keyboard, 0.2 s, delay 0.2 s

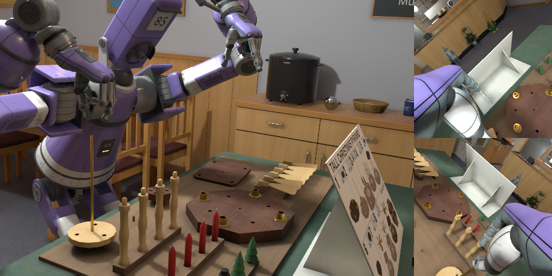R -216 185 861, 1 100 6, 100 -1 -9, 10, tips 15 29 125, 16 64 126, 6 44 74, -10 40 66. L 98 89 1153, 0 100 0, -74 0 67, 72, tips 15 12 123, 16 -106 124, 6 -44 74, -10 -40 66. Base. Camera 485, 2 25 97, 100 -6 0

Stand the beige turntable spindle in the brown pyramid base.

R> a1 f6 s2 e1 L> x1
